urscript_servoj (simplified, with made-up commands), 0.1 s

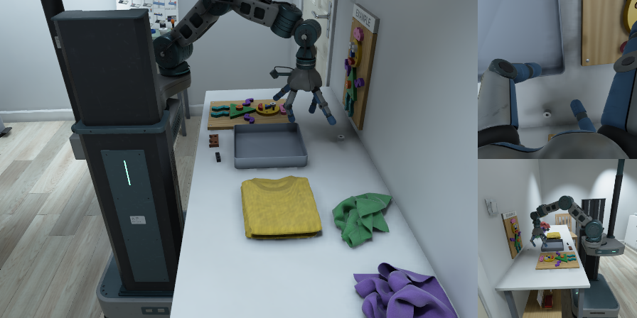R joints 31 79 41 75 0 65 -62, 38 -527 82, 0 1 -100, 66 -75 0, 75, tips 0 -47 158, 124 0 138, 0 47 157, -124 0 138. Torso joints 508. Base. Camera -1126 -370 644, 84 4 -54, 3 -100 -3
servoj([0.5409, 1.3863, 0.7133, 1.3012, -0.0018, 1.1361, -1.0751])
rq_move(136)
set_thumb([0.000, -0.047, 0.158])
set_index([0.124, 0.000, 0.138])
set_middle([0.000, 0.047, 0.157])
set_ring([-0.124, 0.000, 0.138])
set_torso([0.508])
set_base([0.000, 0.000, 0.0000])

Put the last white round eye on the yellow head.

servoj([0.7327, 1.2129, 0.8302, 1.1079, -0.0088, 1.2049, -1.0732])
rq_move(137)
